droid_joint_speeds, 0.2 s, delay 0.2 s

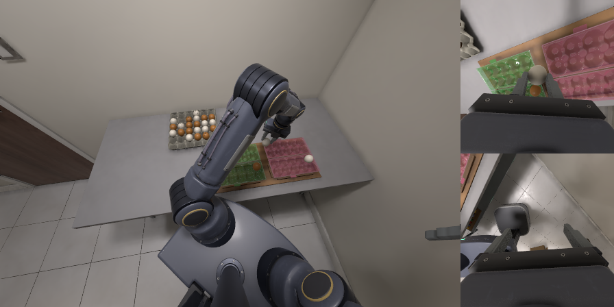R joints 19 -5 0 100 -19 79 -17, 326 -398 1156, 0 0 -100, 0 -100 0, 110. L joints -29 53 -27 83 -11 59 37, 521 154 946, -8 21 -97, 33 -92 -23, 37. Torso joints 568. Base. Head 35 58. Camera 29 38 1567, 43 30 -85, 57 -82 0

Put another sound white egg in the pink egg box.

[0.00, 0.00, 0.00, 0.00, 0.00, 0.00, 0.00, 0.00, -0.20, 0.40, 0.16, -0.60, 0.03, 0.33, 0.06, 0.68, 0.000, 0.000, 0.000, 0.00, 0.00, 0.00]
